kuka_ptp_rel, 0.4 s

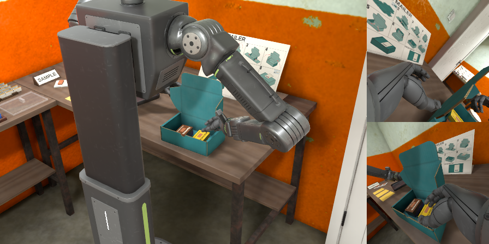R joints -6 56 -51 114 117 -6 -22, 289 -85 120, -19 82 -54, 98 22 0, 28, tips 13 19 104, 17 60 105, 3 61 105, -10 62 102, -23 70 92. L joints 40 41 -84 55 1 60 128, 460 150 123, -37 -91 -17, -93 38 0, 56, tips 12 -5 105, 17 -73 106, 3 -73 105, -11 -74 103, -23 -74 92. Torso joints 840. Base. Camera -758 -733 879, 70 50 -51, 56 -82 -3

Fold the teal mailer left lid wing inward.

R: PTP_REL {A1 26.74, A2 -9.94, A3 -34.68, A4 4.93, A5 30.17, A6 30.67, A7 -26.80}
R: GRIP(23.7)
R: SET_thumb({thumb_x 0.1, thumb_y 2.8, thumb_z 0.4})
R: SET_index({index_x 0.0, index_y -3.3, index_z -0.4})
R: SET_middle({middle_x 0.0, middle_y -2.4, middle_z 0.5})
R: SET_ring({ring_x 0.0, ring_y -3.3, ring_z 0.0})
R: SET_little({little_x -0.1, little_y -5.2, little_z 0.0})
L: PTP_REL {A1 -0.10, A2 0.13, A3 0.04, A4 0.20, A5 0.03, A6 -0.04, A7 -0.13}
L: GRIP(56.1)
